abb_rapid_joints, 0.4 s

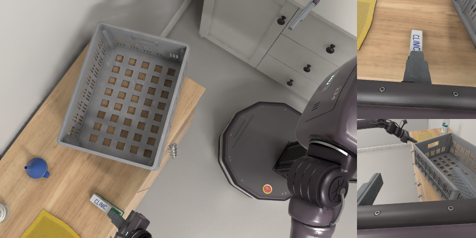R joints 36 68 -1 137 -53 34 -90, 360 -71 1188, 13 94 -32, 99 -12 3, 110. L joints 122 124 -126 101 -36 3 -115, 438 589 880, 80 1 -60, 1 -100 0, 0. Torso joints 674. Camera 337 385 1876, 10 -15 -98, -84 -55 1
T_ROB_R: MoveAbsJ [36.1,68.0,-1.3,137.1,-53.1,33.9,-89.7], vmax, fine, tool0;
T_ROB_R: g_MoveTo 110.0;
T_ROB_L: MoveAbsJ [121.7,123.8,-125.6,100.8,-35.6,2.6,-115.2], vmax, fine, tool0;
T_ROB_L: g_MoveTo 0.0;
Set_torso [673.9];

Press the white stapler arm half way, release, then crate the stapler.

T_ROB_L: MoveAbsJ [121.4,123.9,-125.0,101.3,-35.9,2.4,-114.9], vmax, fine, tool0;
